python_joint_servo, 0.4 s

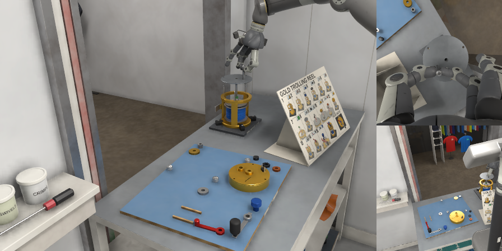R joints 29 55 5 50 -10 81 -17, 778 -267 1072, 23 21 -95, 80 -60 7, 6, tips 0 -17 157, 30 94 176, 0 12 160, -30 95 177. Torso joints 819. Base. Camera 105 1147 1522, 52 -75 -41, -83 -55 -4
arm.servo_j([0.502, 0.955, 0.096, 0.874, -0.177, 1.418, -0.297])
arm.gripper.move(0.006)
arm.move_thumb(0.000, -0.017, 0.157)
arm.move_index(0.030, 0.094, 0.176)
arm.move_middle(0.000, 0.012, 0.160)
arm.move_ring(-0.030, 0.095, 0.177)
torso.move(0.819)
base.move(0.000, 0.000, 0.000)

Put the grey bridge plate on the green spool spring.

arm.servo_j([0.507, 0.946, 0.097, 0.918, -0.148, 1.364, -0.258])
arm.gripper.move(0.000)
arm.move_thumb(0.000, -0.008, 0.153)
arm.move_middle(0.000, -0.007, 0.148)
